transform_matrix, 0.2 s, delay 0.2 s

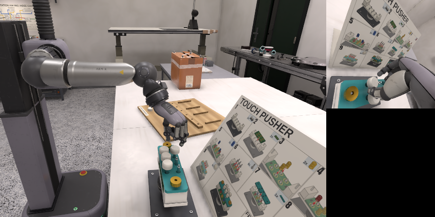R 499 -572 903, 0 1 -100, 68 -74 0, 19, tips 12 18 105, 12 62 106, 6 36 62, -8 34 55. Base. Camera 362 -1067 1220, 19 90 -39, 98 -20 2
matrix: 0.736 0.677 0.002 0.499 0.677 -0.736 0.005 -0.572 0.005 -0.003 -1.000 0.903; gripper: 0.019; thumb: 0.012 0.018 0.105; index: 0.012 0.062 0.106; middle: 0.006 0.036 0.062; ring: -0.008 0.034 0.055
base: 0.000 0.000 0.000

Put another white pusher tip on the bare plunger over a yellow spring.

matrix: 0.701 0.714 0.003 0.500 0.714 -0.701 0.005 -0.481 0.006 -0.001 -1.000 0.902; index: 0.012 0.061 0.106; middle: 0.005 0.036 0.063
